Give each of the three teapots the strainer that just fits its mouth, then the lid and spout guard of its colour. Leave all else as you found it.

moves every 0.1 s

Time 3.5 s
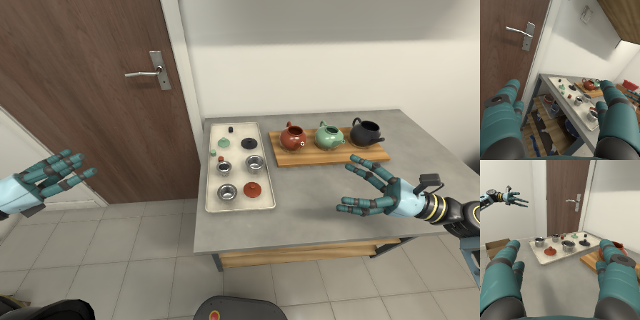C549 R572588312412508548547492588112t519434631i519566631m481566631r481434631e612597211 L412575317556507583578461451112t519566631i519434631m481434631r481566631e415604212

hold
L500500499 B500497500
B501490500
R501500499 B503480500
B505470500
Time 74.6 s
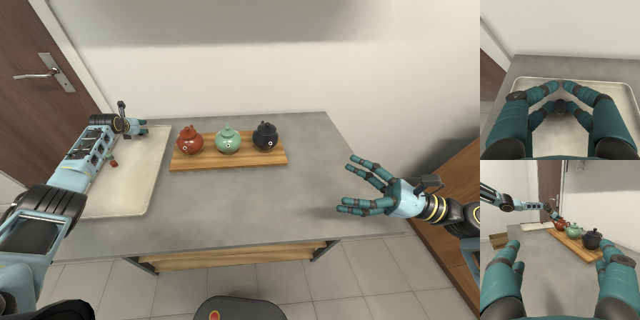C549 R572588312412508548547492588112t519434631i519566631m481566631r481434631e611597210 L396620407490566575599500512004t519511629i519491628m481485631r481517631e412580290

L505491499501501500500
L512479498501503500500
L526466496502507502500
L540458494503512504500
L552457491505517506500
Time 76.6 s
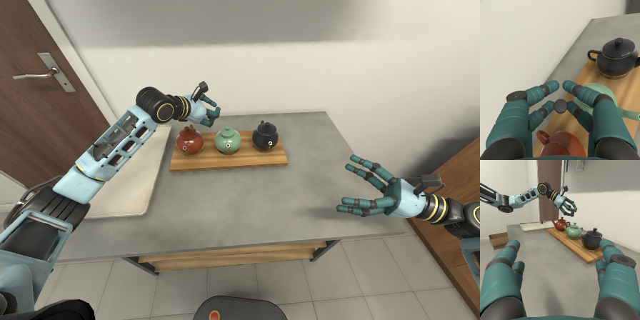C549 R572588312412508548547493588112t519434631i519566631m481566631r481434631e611597210 L485584383549552570557542429004t519511629i519491628m481485631r481517631e412582288

L568497470506525509500
L568500469506525508500
L568502469506525508500
L567505468506524508500
L567508467506523508500
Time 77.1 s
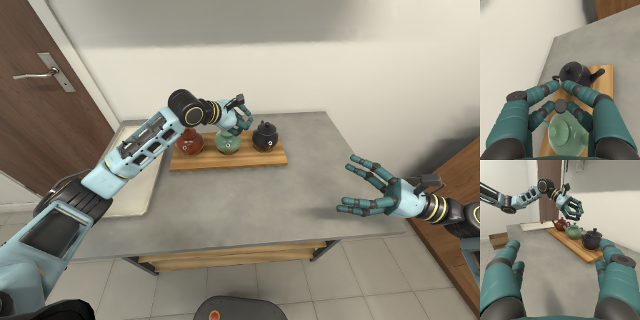C549 R572588312412508548547492588112t519434631i519566631m481566631r481434631e611597210 L512585371564554555525553419004t519511629i519491628m481485631r481517631e422582294

L566511465506522508500e530499512
L563514465506521507500
L558516466505519506500
L546518472504516505500
L534518478503512504500
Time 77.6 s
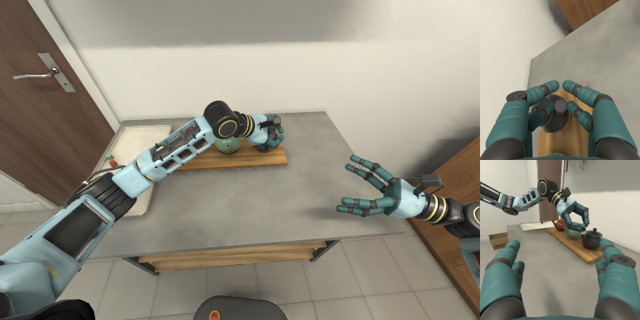C549 R572588312412508548547493588112t519434631i519566631m481566631r481434631e611597210 L536591358571557541499560420004t519511629i519491628m481485631r481517631e433583297

L520514486502508503500
L509508492
hold
hold
hold
L492501501
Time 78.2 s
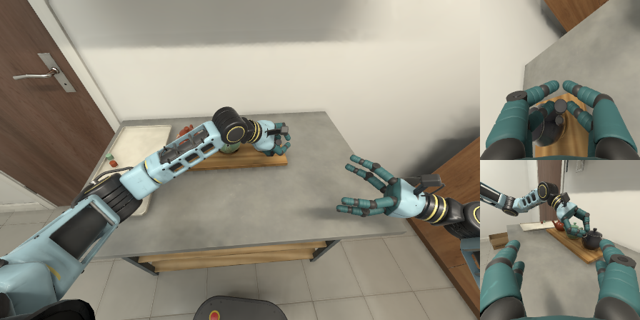C549 R572588312412508548547492588112t519434631i519566631m481566631r481434631e611597210 L539594356572558538494561421004t519511629i519491628m481485631r481517631e436584298

L486502502500501499500
L483503504
L486504504
L491507506
L495509507
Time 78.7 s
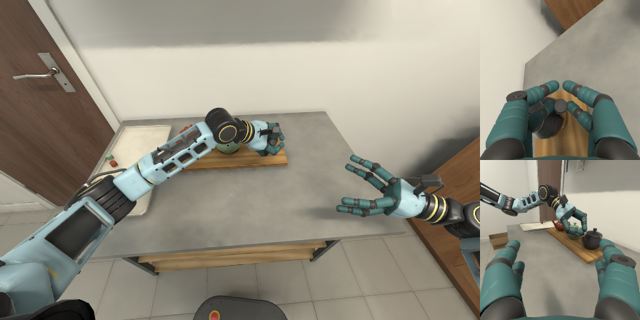C549 R572588312412508548547492588112t519434631i519566631m481566631r481434631e611597210 L535596357573557538493561421004t519511629i519491628m481485631r481517631e433584296

L497511508
L498511508
L498509506
L498506505
Lt500503501i500496501m500504498r500496498
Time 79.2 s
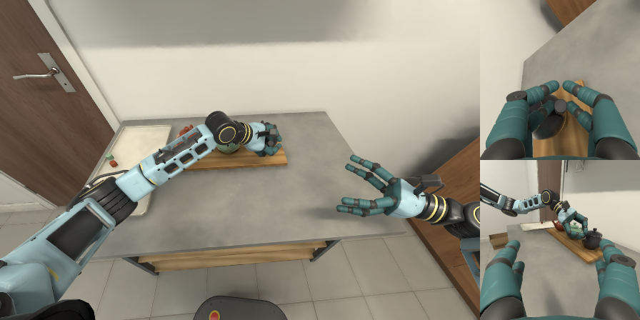C549 R572588312412508548547492588112t519434631i519566631m481566631r481434631e611597210 L534600360573557537493561421004t519511629i519491628m481485631r481517631e433585296

L499501501t500508502i500490502m500497500r500502500
Lt500511501i500486502m500492500r500506500
Lt500509501m500492500r500506500
Li500493501
hold
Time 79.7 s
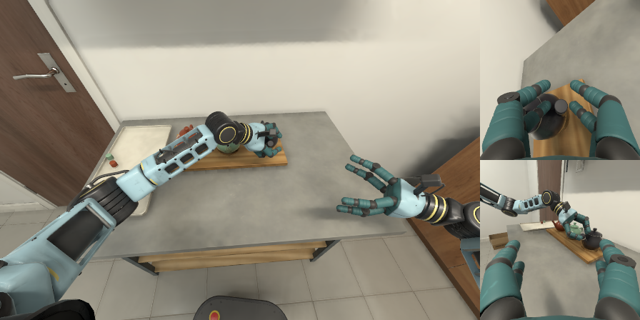C549 R572588312412508548547493588112t519434631i519566631m481566631r481434631e611597210 L534600361573557538493561421029t519523631i519477631m481477631r481523631e434585296

hold
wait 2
L487495494500498500500
L473491489499495499500
L454489484497490497500
L440490482495485496500i500501500
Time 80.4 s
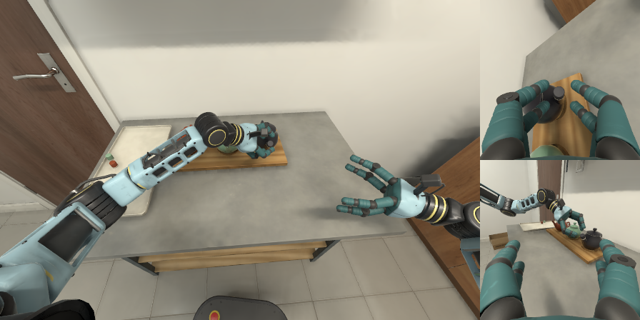C549 R572588311412508548547493588112t519434631i519566631m481566631r481434631e611597210 L528598359572557540498560420030t519523631i519477631m481476631r481524631e427586294

L431492483494482495500t500496499i500506499m500506499r500494499e444501470
L427494484492479494500t500499500i500501500m500500501r500500501e443497466
L426495486491478494500m500500501r500499500
L426497488491477493500
L426498490491477493500t500501500
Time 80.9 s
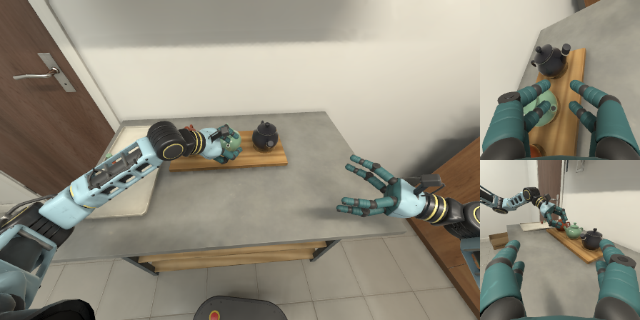C549 R572588312412508548547492588112t519434631i519566631m481566631r481434631e611597210 L497596353562556555528550418027t519522631i519478631m481477632r481522631e406585281

L427500491491476493500i500499500
L428501493491476494500
L429502494491476494500
L429502496491476494500
L430503497491476493500e467453464
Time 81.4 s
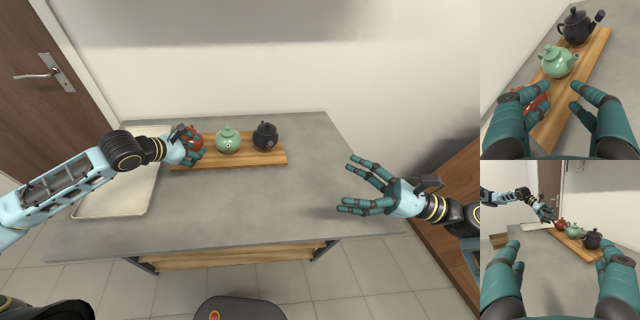C549 R572588312412508548547492588112t519434631i519566631m481566631r481434631e611597211 L469597352548559566557536426029t519522631i519478631m481477632r481522631e389576265

L430503498491476493500
L429505499490476493500
L429505500490476494500
L429506501491476494500
L428507502491477494500
